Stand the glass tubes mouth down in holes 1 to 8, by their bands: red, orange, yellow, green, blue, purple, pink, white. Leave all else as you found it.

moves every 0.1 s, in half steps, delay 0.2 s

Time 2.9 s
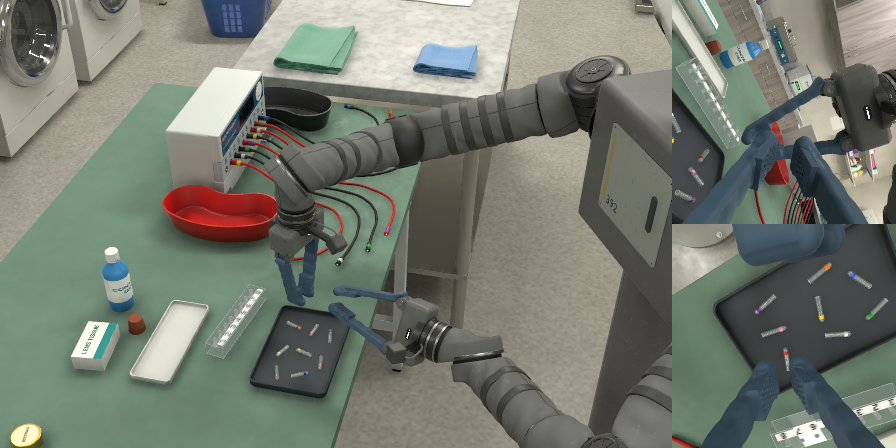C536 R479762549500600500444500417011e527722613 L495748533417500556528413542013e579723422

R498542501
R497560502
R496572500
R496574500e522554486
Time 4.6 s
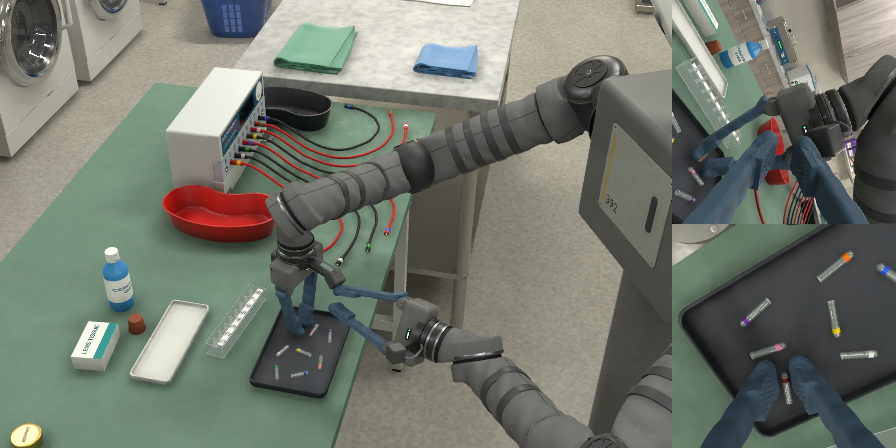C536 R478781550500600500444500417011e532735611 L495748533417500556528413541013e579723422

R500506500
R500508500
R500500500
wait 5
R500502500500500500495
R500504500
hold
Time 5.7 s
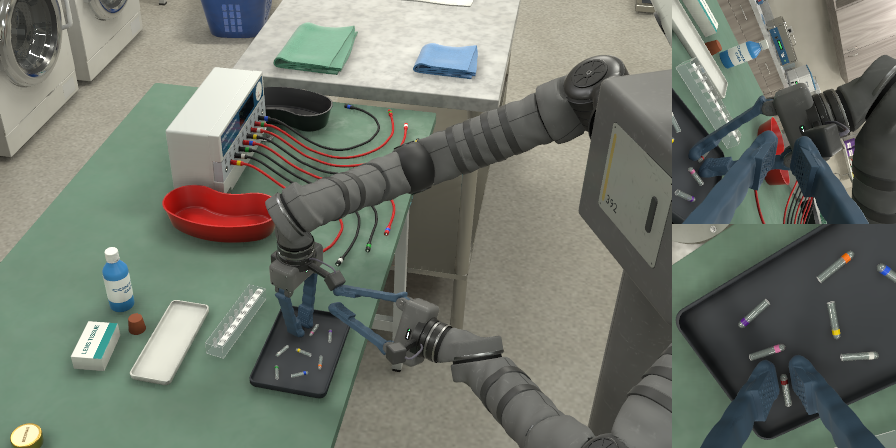C536 R478781550500600500444500417011e532735611 L495748533417500556528413541013e579723422

hold
hold
R500504500
hold
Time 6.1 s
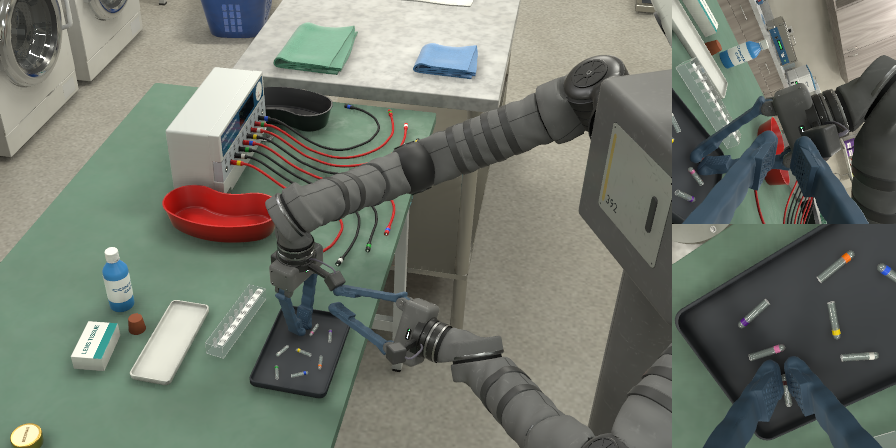C536 R478781549500600500444500417002e532735611 L495748533417500556528413541013e579723422

hold
R500500500
hold
hold
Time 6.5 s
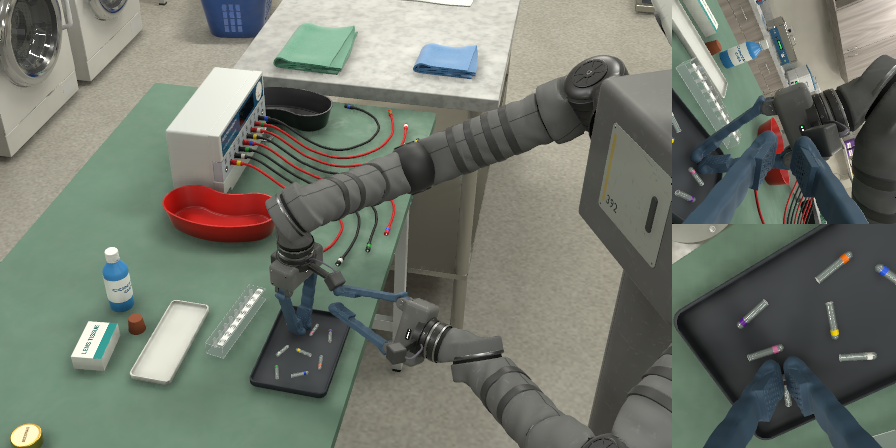C536 R478781549500600500444500417001e532735610 L495748533417500556528413541013e579723422

hold
hold
R500504500500500500505
hold
hold
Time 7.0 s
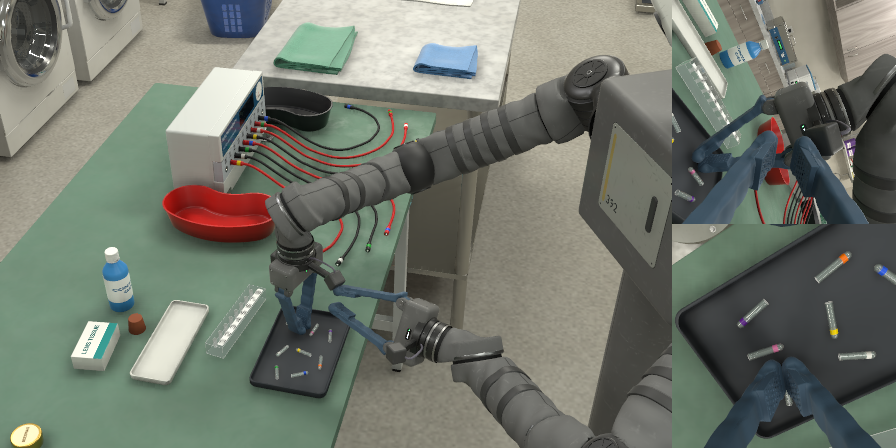C536 R478781549500600500444500417000e532735610 L495748533417500556528413541013e579723422

hold
hold
hold
R500498500
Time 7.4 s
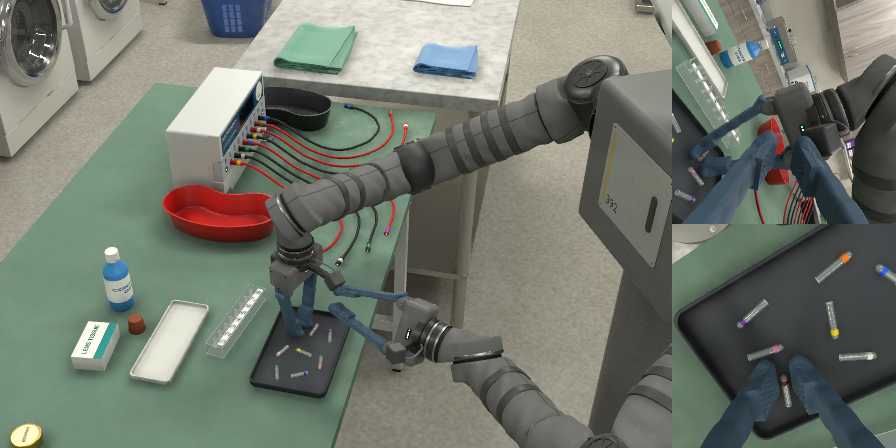C536 R478781549500600500444500417011e532735610 L495748533417500556528413541013e579723422

R501496502
R503488501
R504474500
R505464497
R505464497
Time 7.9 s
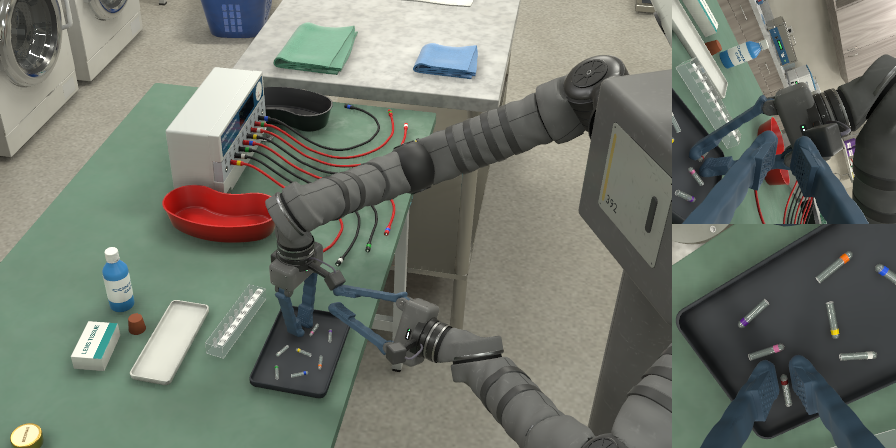C536 R478780549500600500443500418011e532734611 L495748533417500556528413541013e579723422

R505472497
R505484497
hold
hold
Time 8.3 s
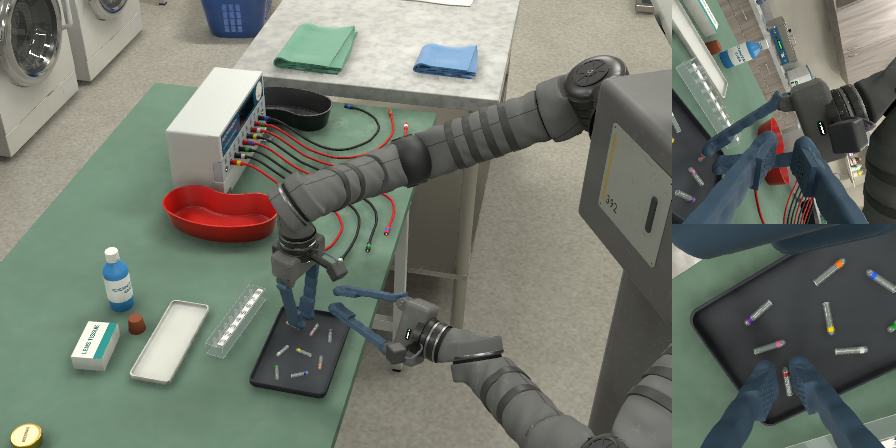C536 R479775549500600500444500417011e530731612 L495748533417500556528413541013e579723422

hold
R497506502
R495514503
R493526504
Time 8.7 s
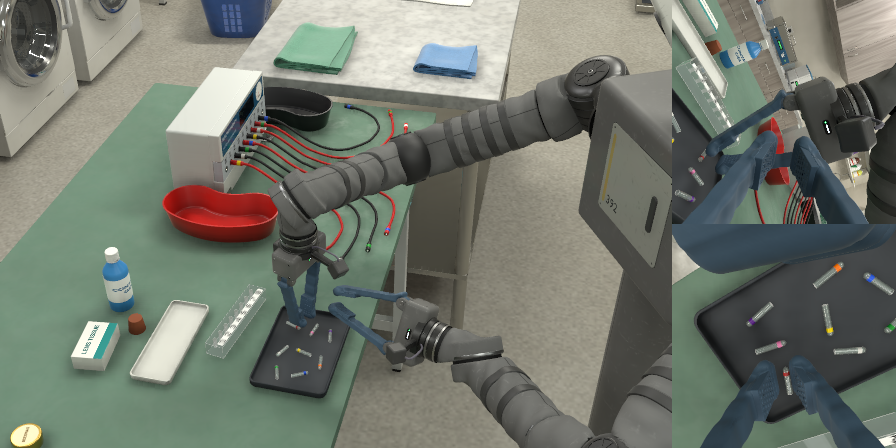C536 R479775549500600500444500417011e530731612 L495748533417500556528413541013e579723422

R491534505
R495534503
R497530502500500500496
R498520501
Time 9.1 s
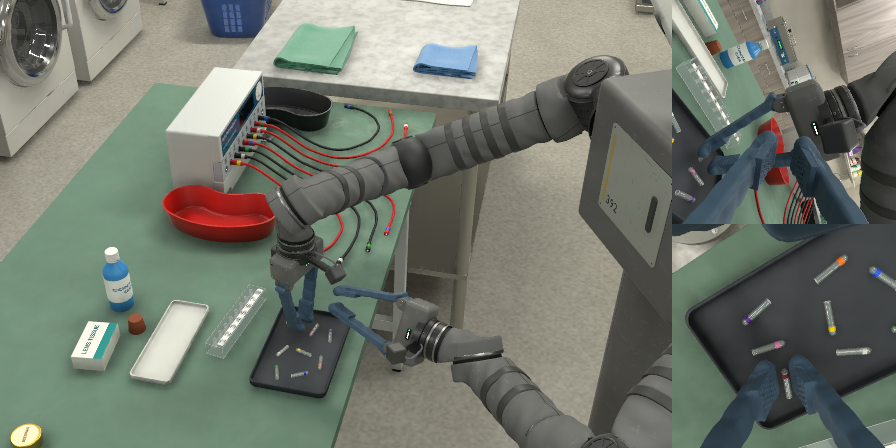C536 R478779550500600500444500417011e531734611 L495748533417500556528413541013e579723422

hold
R500506500
hold
R500504500
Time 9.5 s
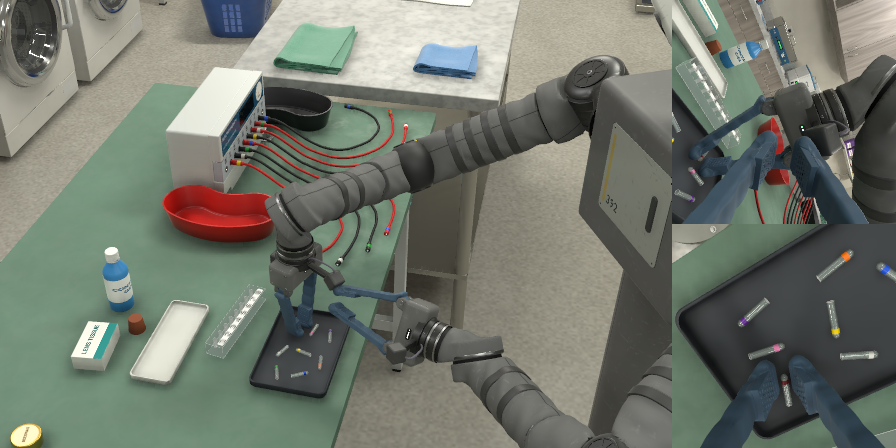C536 R478781550500600500444500417003e532735611 L495748533417500556528413541013e579723422

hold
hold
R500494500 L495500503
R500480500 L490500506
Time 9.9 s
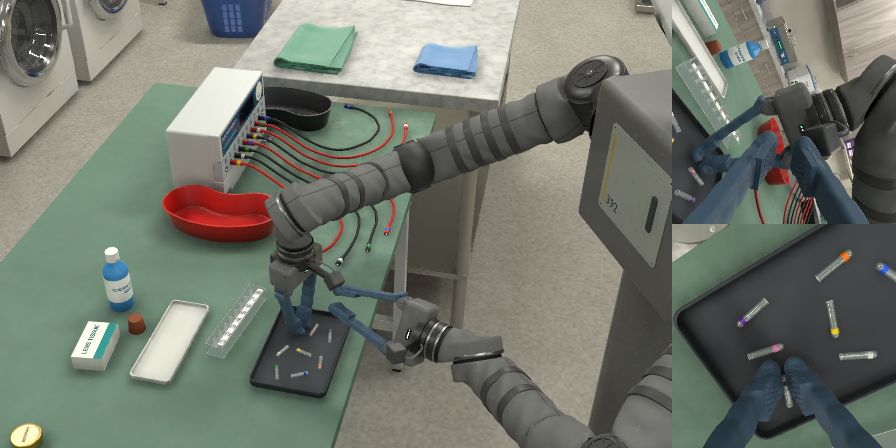C536 R478781549500600500444500417003e532735611 L495748533417500556528413541013e579723422

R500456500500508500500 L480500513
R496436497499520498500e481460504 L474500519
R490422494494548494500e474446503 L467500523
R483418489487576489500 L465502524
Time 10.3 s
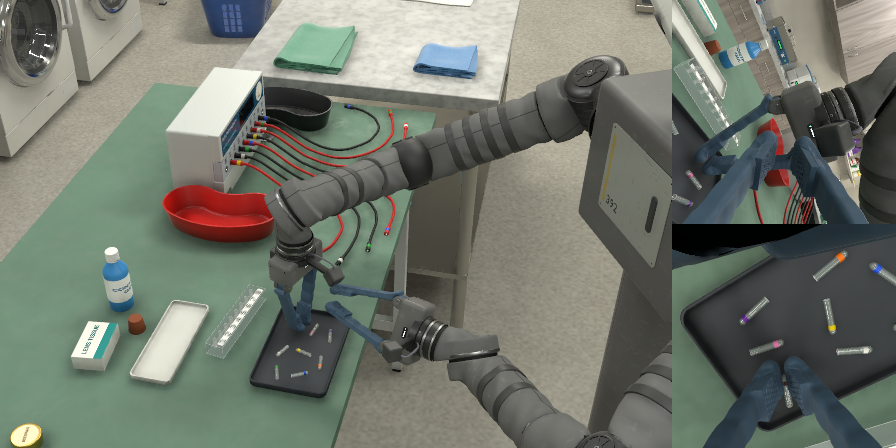C536 R478776549500600500440500420004e530731611 L492748534417500556528413541013e577723424

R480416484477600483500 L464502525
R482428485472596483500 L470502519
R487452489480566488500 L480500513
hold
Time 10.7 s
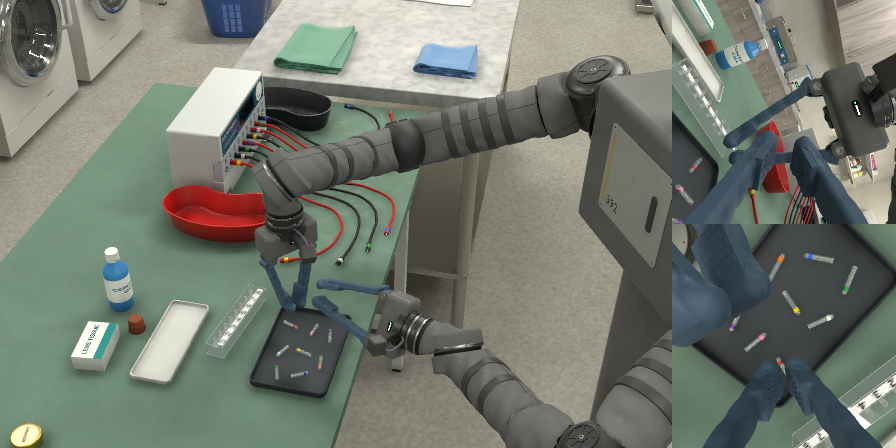C536 R475763547504599489411499455004e527722614 L486748538417500556528413541013e573724429

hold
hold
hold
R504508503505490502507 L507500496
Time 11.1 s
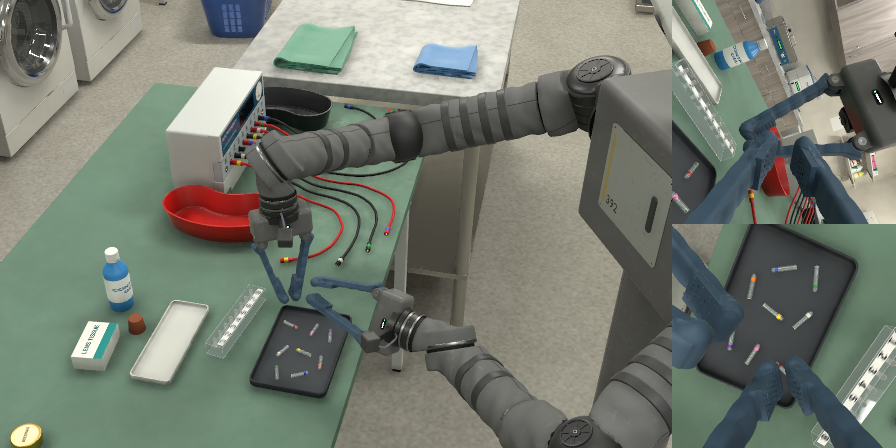C536 R474760547505598484405500469004e526720615 L485748539417500556528413541013e572724430

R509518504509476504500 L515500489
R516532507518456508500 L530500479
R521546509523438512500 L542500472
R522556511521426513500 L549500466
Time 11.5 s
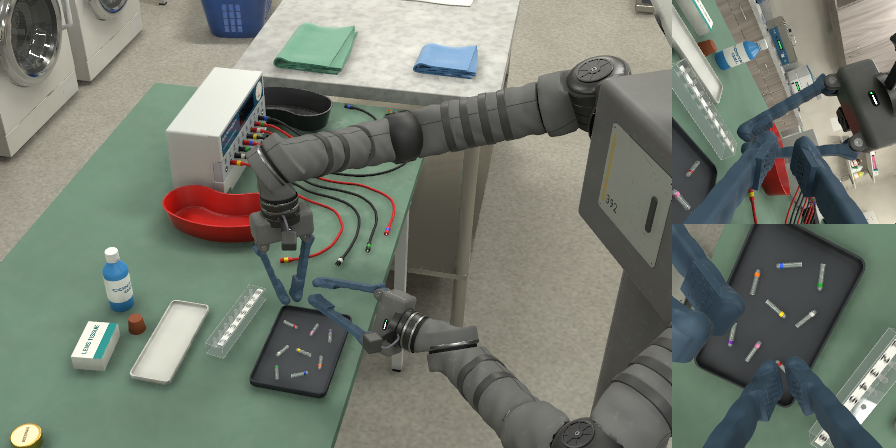C536 R476763547504599490411499455010e526721614 L488748537417500556528413542013e574724428

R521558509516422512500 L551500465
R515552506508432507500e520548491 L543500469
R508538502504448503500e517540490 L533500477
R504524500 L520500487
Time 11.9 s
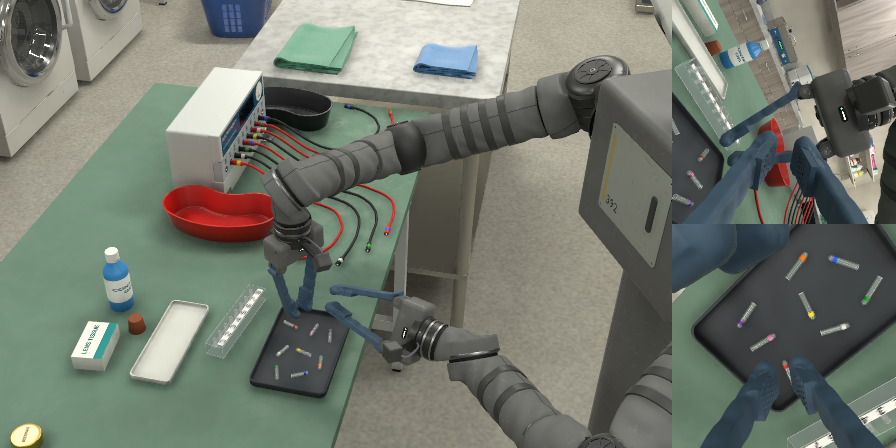C536 R479772549500600499436500423011e529727613 L496748532417500556528413542013e580724421

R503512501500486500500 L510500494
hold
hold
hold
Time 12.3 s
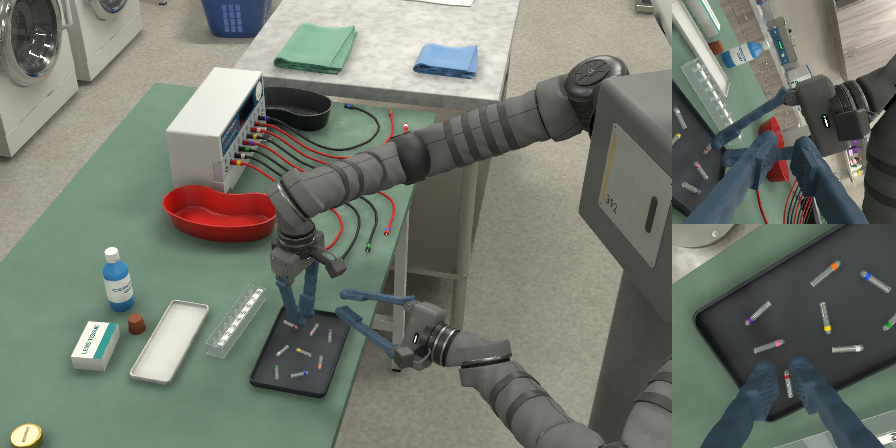C536 R479774549500600499443500418011e530731612 L498748531417500556528413541013e581724420

hold
R497506502
R493512504
R488526507
R485534506501502502500
R489536504
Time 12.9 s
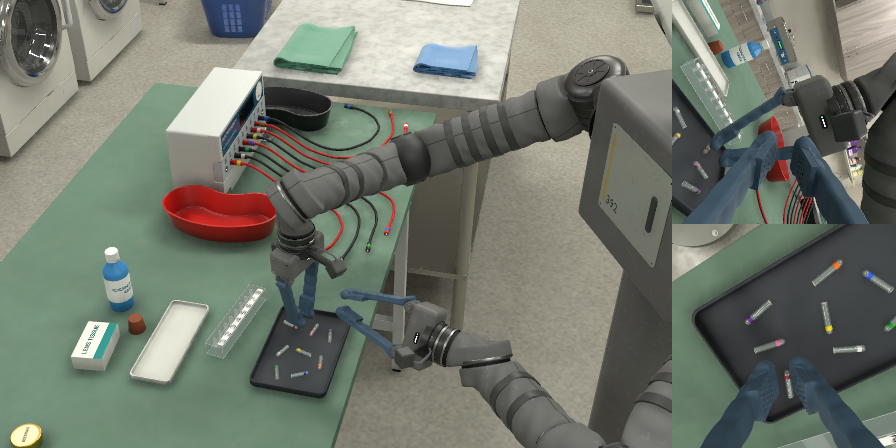C536 R479775549500600499444500417011e530732611 L498748531417500556528413541013e582724420

R492530502501502502496
R497520502
R498512501
R500506500500500500500
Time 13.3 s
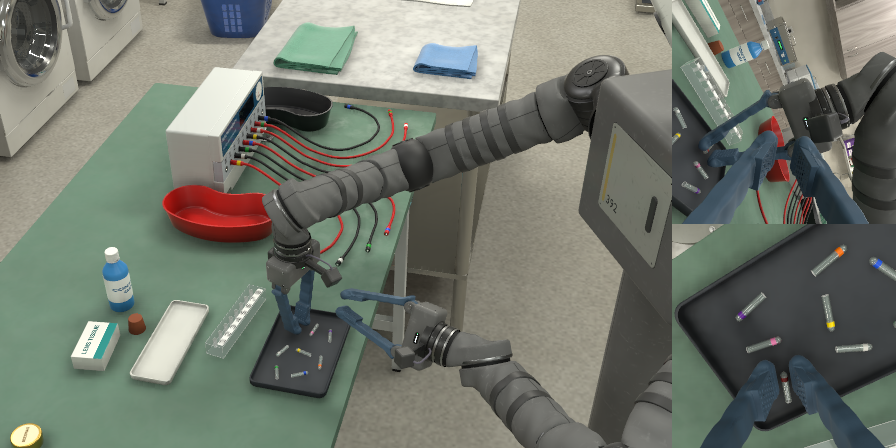C536 R477781550500600500443500418011e532734610 L498748531417500556528413541013e582724420

hold
hold
hold
hold
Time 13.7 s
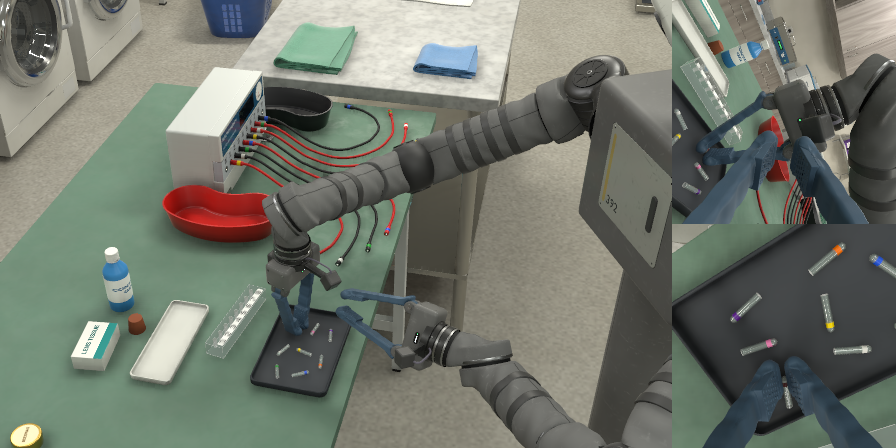C536 R477781550500600500443500418003e532735610 L498748531417500556528413541013e582724420

R501492502 L495500503
R501480502500502500500 L488500507
R498456501500508500500 L477500515
R496436497499520498500 L469500522e473496526
R491422491494546494500 L463500528e467496532
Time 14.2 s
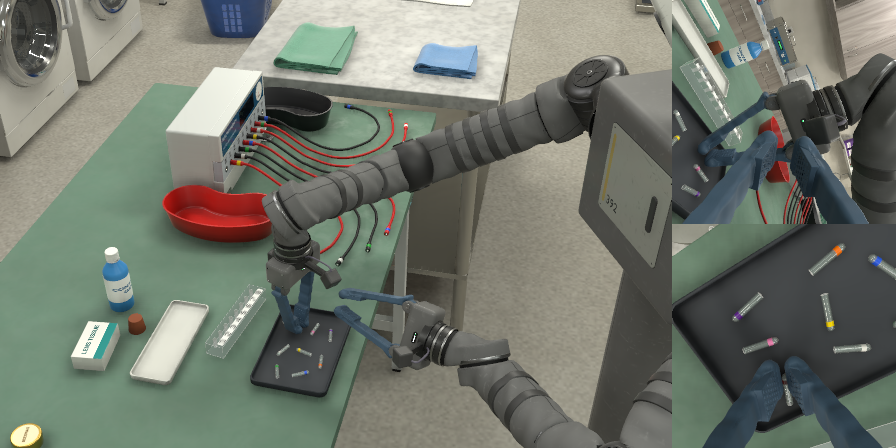C536 R477779550500600500441500419004e531733611 L496748531417500556528413541013e580724421

R488430491491558491500 L466500526
R492454493492546493500 L477500517
hold
R499492498
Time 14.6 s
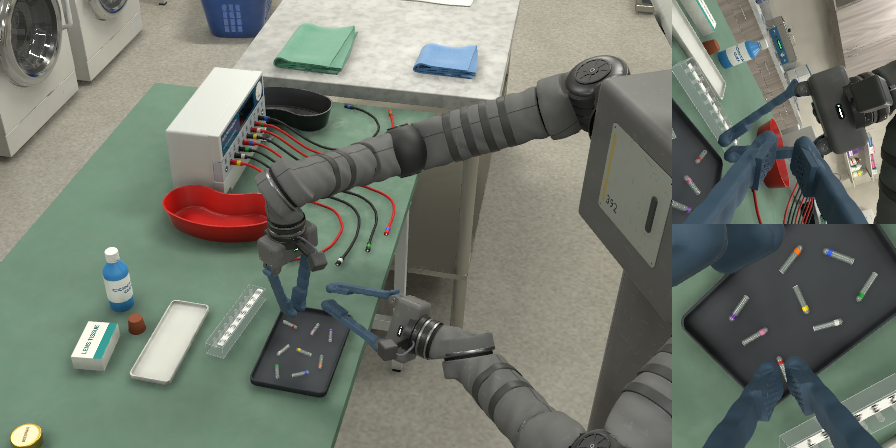C536 R475768549502600496423499436004e527725612 L491748535417500556528413541013e576724425

hold
hold
R500500500500500500507 L509500495
R500502500 L516500489
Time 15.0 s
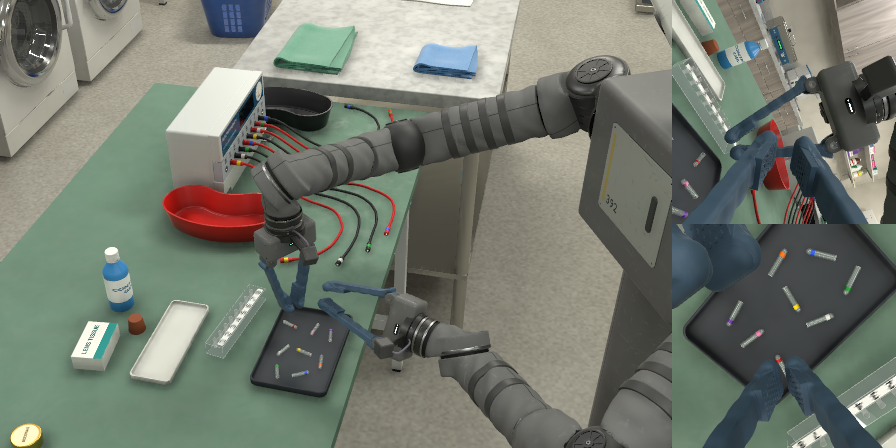C536 R475767549503600495421499439004e527724612 L490748536417500556528413541013e576724425

R501508502501496502500 L523500485
R502518503503490501500 L523500485
R505534504505478504500 L516500489
R506548506507470505500
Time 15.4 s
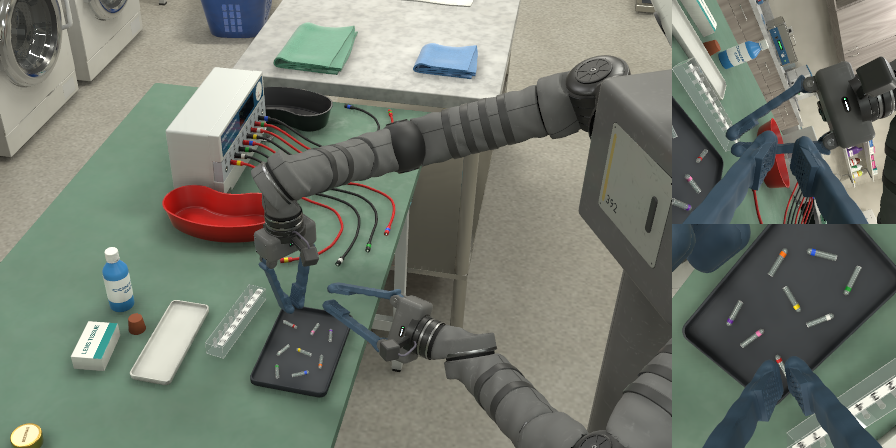C536 R475769549502600496423499437011e527725612 L494748534417500556528413541013e578724423

R507558508507464505500
R506560506505464504500
R505552504504470503500
R504540503501476502496
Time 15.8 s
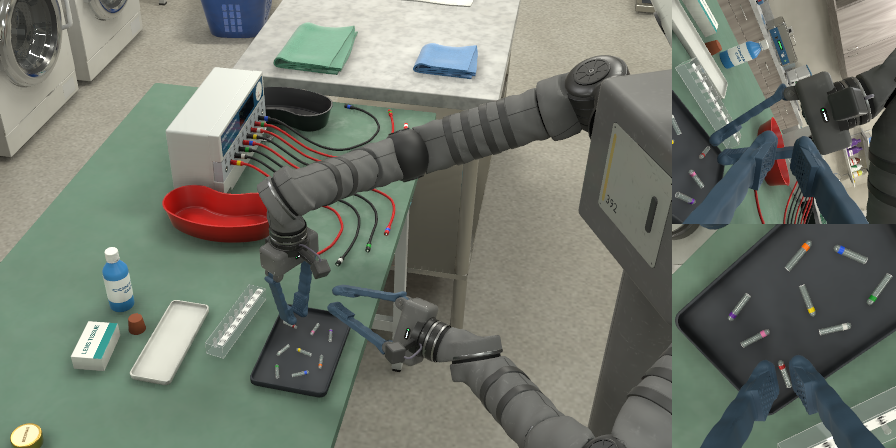C536 R476776550501600499434500425011e530730611 L494748533417500556528413541013e579724422

R501524502
R500514500
hold
hold
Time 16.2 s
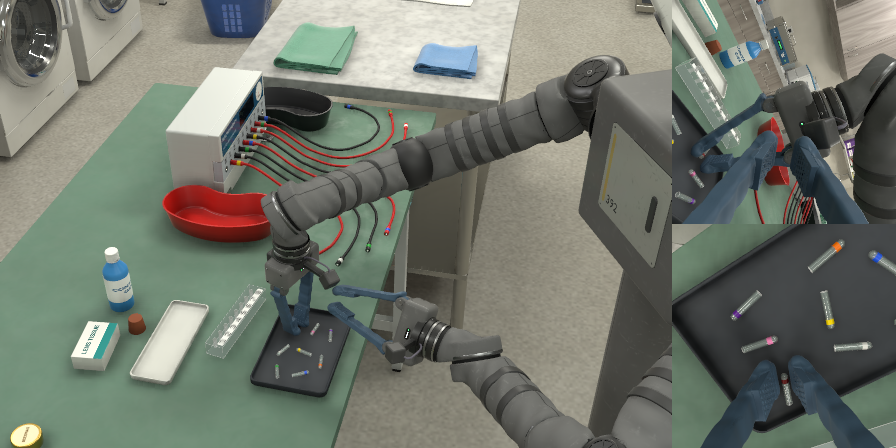C536 R476781550500600500442500418004e531734611 L494748533417500556528413541013e579724422

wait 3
R500492500 L495500503
R500480500 L490500508
R499456498500508500500 L482500512
R496436497499520498500 L474500519
